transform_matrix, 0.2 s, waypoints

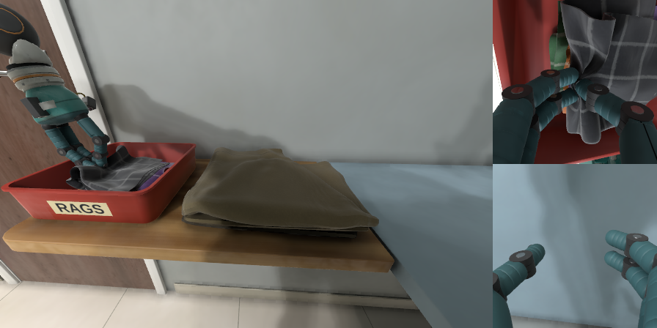R 515 -312 158, -1 -1 -100, 77 64 -1, 59, tips 0 -39 146, 12 38 147, -12 38 147. L 301 490 28, 13 -23 -97, 46 -85 26, 0, tips 0 9 146, 12 -5 147, -12 -3 148. Base. Head 30 25. Camera 182 46 171, 78 45 -42, 50 -87 0
right matrix: -0.642 0.766 -0.008 0.515 0.766 0.642 -0.008 -0.312 -0.001 -0.011 -1.000 0.158; gripper: 0.059; thumb: 0.000 -0.039 0.146; index: 0.012 0.038 0.147; middle: -0.012 0.038 0.147
left matrix: 0.877 0.464 0.126 0.301 0.481 -0.846 -0.229 0.490 0.000 0.262 -0.965 0.028; gripper: 0.000; thumb: 0.000 0.009 0.146; index: 0.012 -0.005 0.147; middle: -0.012 -0.003 0.148
base: 0.000 0.000 0.000
head: 0.524 0.435

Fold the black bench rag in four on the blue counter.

right matrix: -0.631 0.776 -0.009 0.514 0.776 0.631 -0.008 -0.312 -0.001 -0.012 -1.000 0.158; gripper: 0.060
left matrix: 0.882 0.452 0.134 0.301 0.471 -0.851 -0.230 0.488 0.010 0.266 -0.964 0.033; thumb: 0.000 -0.023 0.127; index: 0.012 0.020 0.133; middle: -0.012 0.023 0.133
